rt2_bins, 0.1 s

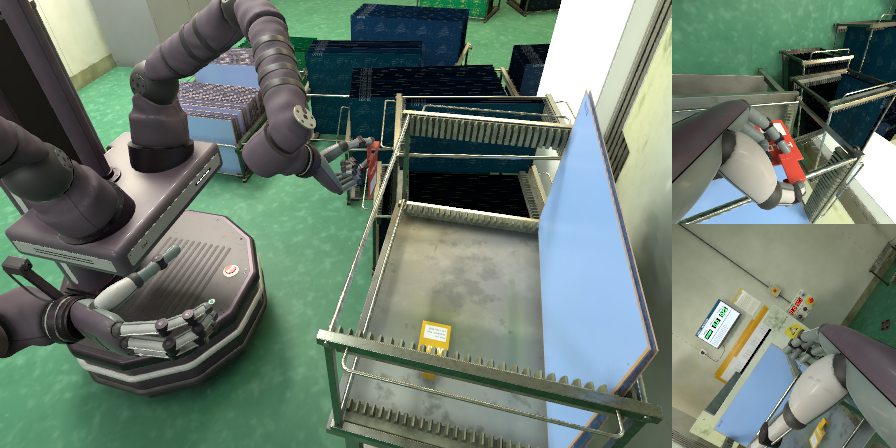R 511 -383 800, 66 75 10, 75 -66 3, 114, tips 15 -24 137, 21 109 141, 4 109 141, -13 110 136, -28 111 118. L 638 91 710, 69 72 0, 11 -10 99, 26, tips 15 -9 140, 15 -64 141, 7 -36 71, -9 -34 62, -23 -34 56. Camera 835 -683 1234, -25 70 -67, 96 29 -6

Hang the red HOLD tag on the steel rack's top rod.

0 128 128 128 128 128 128 0 128 128 128 128 128 128 128 128 128 128 128 128 128 128 128 129 128 128 129 129 129 232 128 128 128 128 128 128 128 128 128 128 128 128 128 128 128
